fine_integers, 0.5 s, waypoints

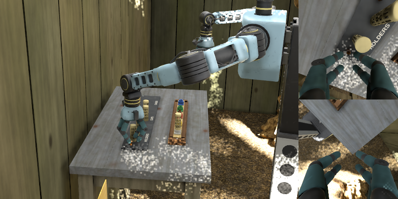R 339 -381 178, 0 0 -100, 86 -50 0, 34, tips 18 -25 131, 19 25 131, -19 25 131, -19 -26 131. L 471 331 48, 0 0 -100, -76 -65 0, 22, tips 19 19 131, 19 -19 131, -19 -19 131, -19 19 131. Base. Camera -30 1675 734, 29 -89 -35, -95 -31 1
33870,-38060,17835,27217,15632,-9,3446,1816,-2526,13118,1857,2540,13113,-1857,2529,13128,-1857,-2570,13148,47095,33111,4816,-28537,13104,11,2153,1877,1919,13112,1857,-1854,13105,-1857,-1894,13062,-1857,1884,13080,0,0,0

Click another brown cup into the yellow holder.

33878,-38101,17887,27208,15627,-18,3523,1816,-2527,13127,1857,2532,13124,-1857,2501,13132,-1857,-2521,13145,46962,33364,2698,-28542,13103,8,2197,1876,1868,13124,1857,-1891,13115,-1857,-1931,13072,-1857,1922,13091,-10,8,-1
